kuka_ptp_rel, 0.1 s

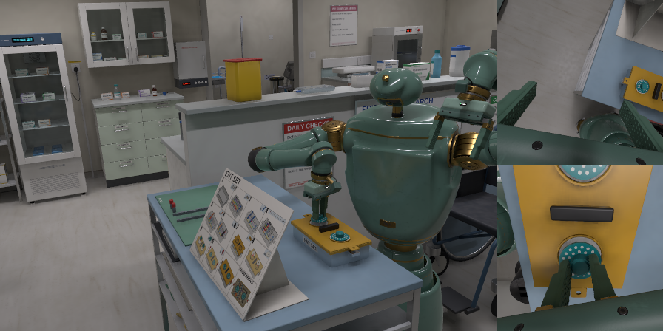R joints 90 38 -73 128 139 -136 -116, 394 -148 92, -2 -7 -100, 97 -25 0, 24. L joints 143 58 -84 105 152 -121 73, 477 262 389, 41 -17 -90, -38 -93 1, 110. Torso joints 231. Base. Camera 1574 504 679, -75 -60 -29, -61 79 -5

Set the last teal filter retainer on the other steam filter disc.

R: PTP_REL {A1 -0.54, A2 -0.01, A3 0.01, A4 -0.03, A5 -0.57, A6 0.03, A7 -0.17}
R: GRIP(16.2)
